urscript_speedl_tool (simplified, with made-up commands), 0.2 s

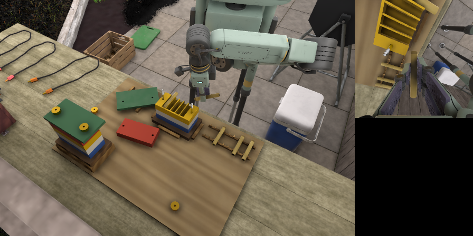R 94 660 607, 15 99 7, 14 -9 99, 12. Base. Camera 824, 0 80 61, 100 0 0

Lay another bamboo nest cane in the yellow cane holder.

speedl(in_tool([0.093, 0.020, -0.040, 0.11, 0.22, -1.58]), a=5)
rq_move(255)
set_base([0.000, 0.000, 0.00])
